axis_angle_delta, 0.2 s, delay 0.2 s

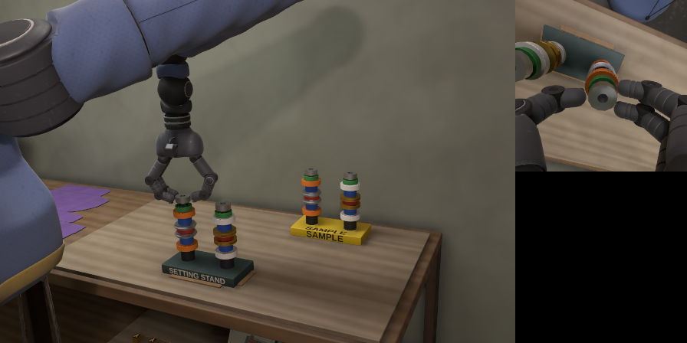R 552 -176 189, -1 1 -100, -21 98 1, 35, tips 0 -30 159, 15 28 160, -15 28 160. Base. Camera -484 -818 612, 88 38 -29, 38 -92 -5

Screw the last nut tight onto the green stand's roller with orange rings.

position: 0.2 0.2 0.0; rotation: 0.00 -0.01 1.00 42.9; thumb: 0.0 0.0 0.0; index: 0.0 0.0 0.0; middle: 0.0 0.0 0.0
